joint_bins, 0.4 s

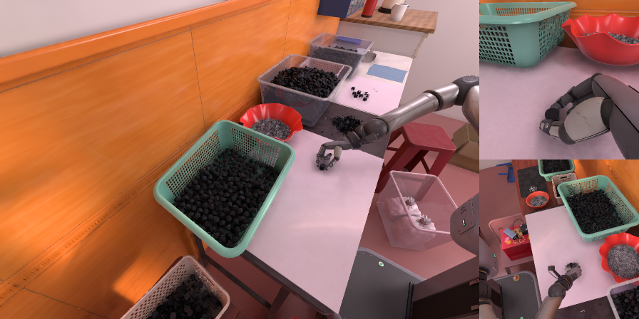R joints 113 72 48 127 54 13 -84, 456 -75 19, -1 76 -65, 100 0 -2, 7, tips 13 25 104, 13 52 105, 6 37 58, -8 34 51. Torso joints 556. Camera 410 498 556, 40 -58 -71, -82 -57 0

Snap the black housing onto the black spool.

128 128 128 128 128 128 128 17 128 125 129 128 131 129 128 128 128 128 128 129 128
